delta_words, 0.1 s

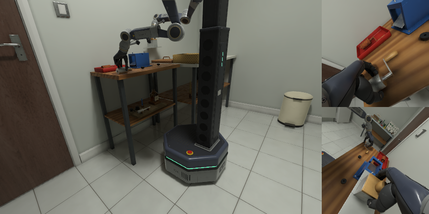R -82 -67 1559, 0 100 0, -67 0 -74, 50, tips 14 13 124, 23 78 125, 6 78 126, -10 43 56, -22 42 50. L -275 120 1077, 0 100 -1, 74 -1 -67, 51, tips 15 -14 124, 24 -80 125, 7 -80 125, -10 -40 66, -22 -40 59. Base. Camera 950, -2 37 93, 100 6 0

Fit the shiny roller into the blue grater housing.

R up 1 tipaway 0 close 14t501529494i499484497m500484496r500500500l501499500 L down 2 tipaway 0 close 8t500496500i500505500m500505500r500500501l501500499
